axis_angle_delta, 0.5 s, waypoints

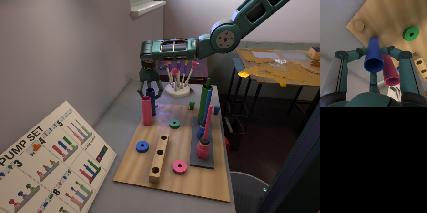R 582 103 124, 0 0 -100, -64 77 0, 38, tips 0 -27 152, 24 14 152, -24 14 152. Base. Camera 160 685 549, 44 -70 -56, -85 -52 -2

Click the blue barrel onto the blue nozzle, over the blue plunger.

position: -0.1 0.0 5.8; rotation: 0.05 -0.04 1.00 5.7; gripper: 2.0; thumb: 0.0 2.8 -1.4; index: -3.4 -2.0 -2.2; middle: 3.2 -1.8 -2.1
base: 0.0 0.0 0.0
